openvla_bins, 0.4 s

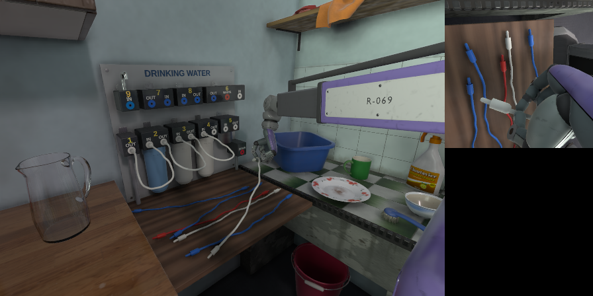R 131 48 835, -73 67 15, 65 75 -15, 0, tips 17 40 102, 19 54 105, 7 33 70, -8 29 64, -17 31 56. Base. Camera 462, -3 -95 -31

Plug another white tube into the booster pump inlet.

102 88 141 152 82 182 0 128 128 128 128 128 128 128 128 128 128 128 128 128 128 128 128 128 128
